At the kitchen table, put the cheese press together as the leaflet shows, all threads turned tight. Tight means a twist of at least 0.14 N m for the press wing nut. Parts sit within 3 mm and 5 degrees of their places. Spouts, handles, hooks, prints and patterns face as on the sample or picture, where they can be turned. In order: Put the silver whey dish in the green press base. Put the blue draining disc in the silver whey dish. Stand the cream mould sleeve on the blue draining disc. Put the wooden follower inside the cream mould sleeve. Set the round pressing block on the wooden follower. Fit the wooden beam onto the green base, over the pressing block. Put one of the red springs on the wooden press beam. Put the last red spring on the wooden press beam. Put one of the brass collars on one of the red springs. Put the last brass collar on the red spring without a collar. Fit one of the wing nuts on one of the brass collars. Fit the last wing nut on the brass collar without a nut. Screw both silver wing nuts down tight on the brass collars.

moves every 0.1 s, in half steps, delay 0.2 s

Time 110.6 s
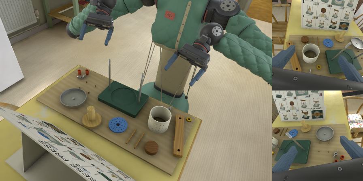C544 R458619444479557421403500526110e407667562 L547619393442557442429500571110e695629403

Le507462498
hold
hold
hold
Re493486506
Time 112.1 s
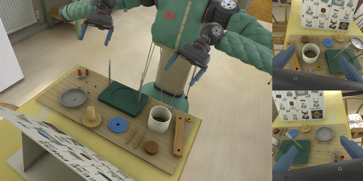C544 R458619444479557421403500526110e396642573 L547619393442557442429500571110e699618403

Re488446515
Re489448513
Re489450513
Re492450510
Re495454507
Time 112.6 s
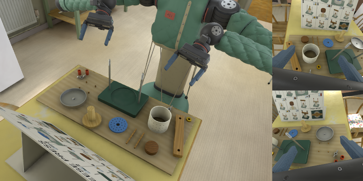C544 R458619444479557421403500526110e392627578 L547619393442557442429500571110e699618403

hold
hold
hold
hold
R499510491 L489508496503502499500
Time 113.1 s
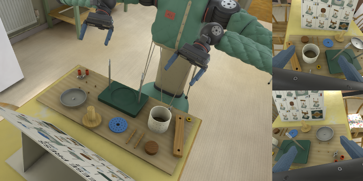C544 R458619445479557421403500526110e391618581 L547619393442557442429500571110e699618403

R498524478500498500460 L472520489503504499483
R495542457500494500460e503524475 L451536477503508497500
R491552443499492502460e502528473 L435546469503512497500
R492560437497490501460 L429552462503516497500
R493562433497488501460 L426554459503518497500
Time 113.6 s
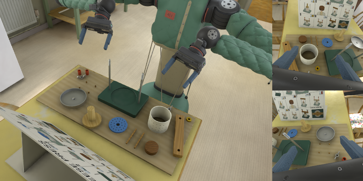C544 R458624440480557420403500524100e391621578 L542623391441559445432500573093e694621401

R493564433497488501460 L428552458503518497500e445526481
R492564431496488500500 L426554457501520496500e443522481
R492564431496488500500 L428554458501520496500
R492566431497488501500 L426556459502520494500
R494562436498488499500e512534462 L423552465504518495500
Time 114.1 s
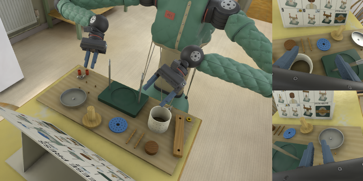C544 R455641422488556418401500514020e393630570 L522638380435563456444500583093e681628396

R495562445498490499500e511530466 L421554470504518495500
R497552463497492501500e509526476 L423554488502514494500
R500536478 L431552502502508494500
R501516492498498499500 L448544508502506494500
L472538507501504496500
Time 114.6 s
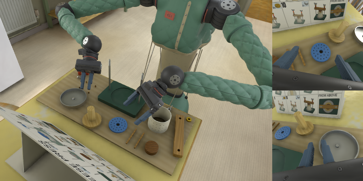C544 R453658406496554416400500505020e395638563 L502654371433567469458500591093e664634392

R501498503 L488520504501502498500
hold
hold
L501498503
hold
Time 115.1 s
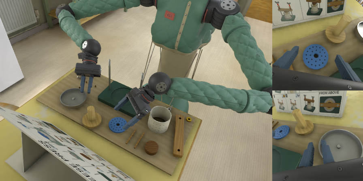C544 R453661405497554416400500504020e396639562 L494662372434570472460500592093e656638391

hold
R502506494
R502518488
R503530486
R502530490
R500526494
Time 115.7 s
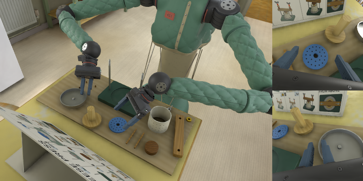C544 R453664403497554416400500504020e397641561 L494662372434570472460500592093e655638391

R501518498
R502510501
hold
hold
R502498501500500500480
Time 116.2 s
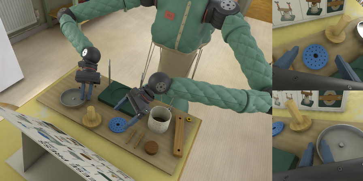C544 R453669402497554416400500504020e398644560 L494662372434570472460500592093e655638391

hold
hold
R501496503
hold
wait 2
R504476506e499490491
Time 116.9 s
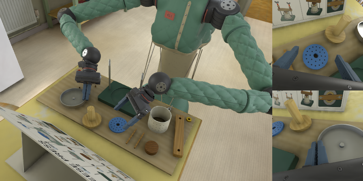C544 R453670402497554416400500504003e398645561 L494662372434570472460500592093e656638391

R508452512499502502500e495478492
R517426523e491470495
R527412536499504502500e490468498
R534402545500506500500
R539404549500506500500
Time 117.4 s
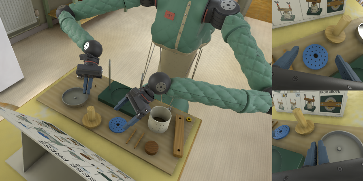C544 R455659405496553416400500505000e397641561 L494662372434570472460500592093e656638391

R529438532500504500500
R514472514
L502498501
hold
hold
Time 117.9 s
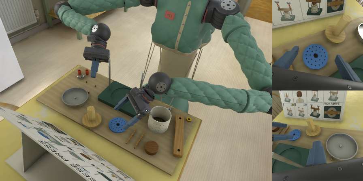C544 R462644413493553416400500509000e395635561 L494662372434570472460500592093e656638391

R487506500500504500500
R472518496500508500527
R450532492500518500500
R436540489500524500500
R428548488500528500500
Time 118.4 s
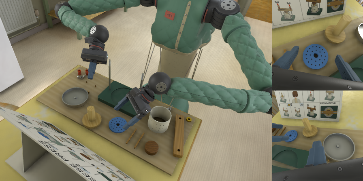C544 R457646412489553416401500513000e395635562 L494662372434570472460500592093e656638391

R435548486500526500500e508524490
R456546488500520500500
R478534490500510500500
R493518495
R500504500500502500500
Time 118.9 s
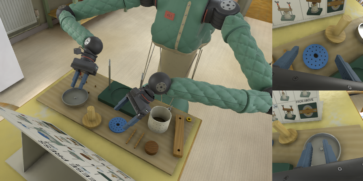C544 R442659408473554420405500533027e397641562 L494662372434570472460500592093e656638391

hold
hold
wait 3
R504496501
hold
R502496501
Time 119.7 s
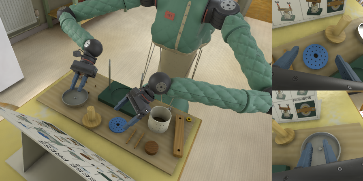C544 R441661408472554421406500534027e397643562 L494662372434570472460500592093e656638391

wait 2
R500508496
R497518490
R496530488
R496532488499500502500
R498528493
